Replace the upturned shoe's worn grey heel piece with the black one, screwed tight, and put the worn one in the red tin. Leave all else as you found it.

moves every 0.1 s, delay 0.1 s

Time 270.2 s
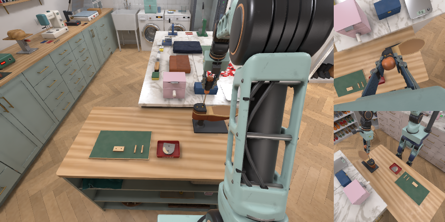C543 R553602409502596528600497501032e538511306

R502501501500447498500
R502500502500446498500e523513514
R502500502500446497500
R501500502499444497500
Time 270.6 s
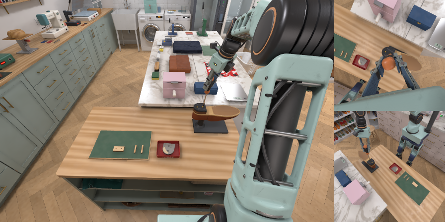C543 R554602410485596523569494572032e549514310

R501501502499445497500
R501501502500446498500
R499501502500445498500
R499501503500447498500
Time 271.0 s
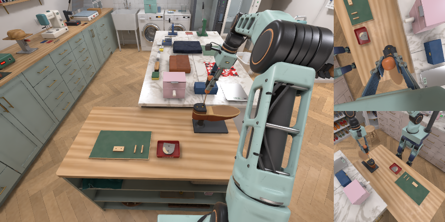C543 R554602411476597505493494600032e557525321

R499501502500458498500
R499500501500471499500
R499499500500485499500
hold
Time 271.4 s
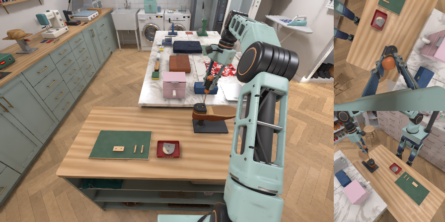C543 R554602411480598490434494575032e557538331

hold
hold
R500505500
R499510500
